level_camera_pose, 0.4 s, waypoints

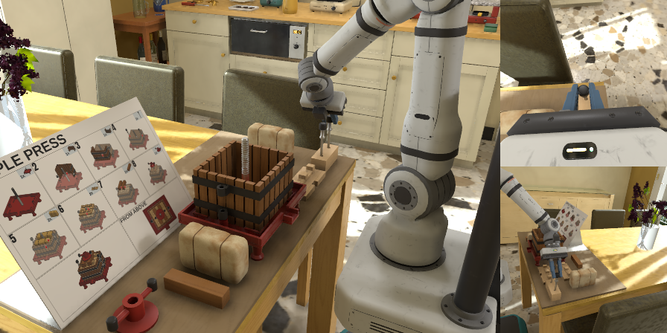R 224 486 1217, 33 74 59, 89 -4 -45, 19. Camera 625, 0 46 89, 100 0 0
R556621554533574559589496455019

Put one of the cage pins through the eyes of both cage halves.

R553610554533574559589496455010
